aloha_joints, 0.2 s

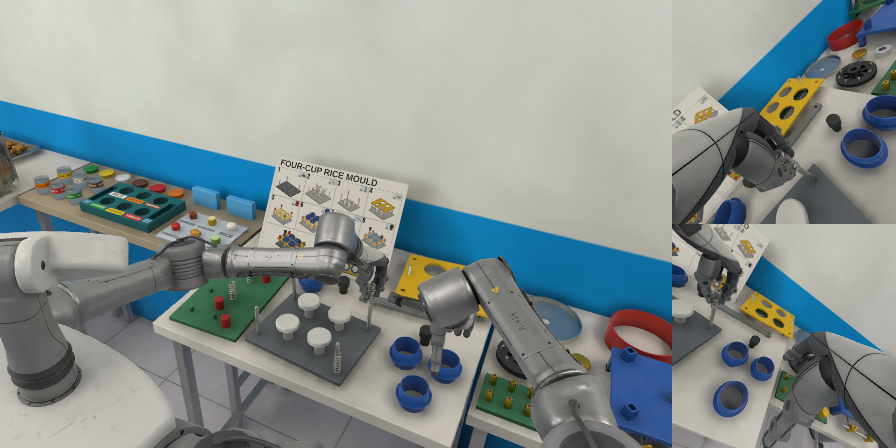R joints 78 88 -69 111 -103 62 -133, 591 -330 190, 0 0 -100, 100 0 0, 104, tips 9 -10 133, 25 112 135, 7 113 135, -11 113 131. L joints 74 16 -58 85 41 -84 60, 723 -106 137, 0 -1 -100, -97 26 0, 7, tips 17 -38 134, 26 -63 135, 6 -60 135, -11 -46 60. Torso joints 664. Base. Camera -129 -496 893, 74 43 -52, 51 -86 3
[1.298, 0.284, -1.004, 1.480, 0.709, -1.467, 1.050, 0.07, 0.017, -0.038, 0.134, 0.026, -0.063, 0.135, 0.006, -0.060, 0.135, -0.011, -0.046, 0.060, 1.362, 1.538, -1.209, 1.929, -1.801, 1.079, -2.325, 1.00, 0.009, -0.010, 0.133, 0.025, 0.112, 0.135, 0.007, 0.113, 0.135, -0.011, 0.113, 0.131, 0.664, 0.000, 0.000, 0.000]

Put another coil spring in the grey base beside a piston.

[1.288, 0.283, -1.009, 1.480, 0.700, -1.461, 1.051, 0.00, 0.016, -0.053, 0.129, 0.024, -0.054, 0.132, 0.006, -0.053, 0.132, -0.011, -0.045, 0.061, 1.362, 1.538, -1.209, 1.929, -1.801, 1.079, -2.325, 1.00, 0.009, -0.010, 0.133, 0.025, 0.112, 0.135, 0.007, 0.113, 0.135, -0.011, 0.113, 0.131, 0.664, 0.000, 0.000, 0.000]
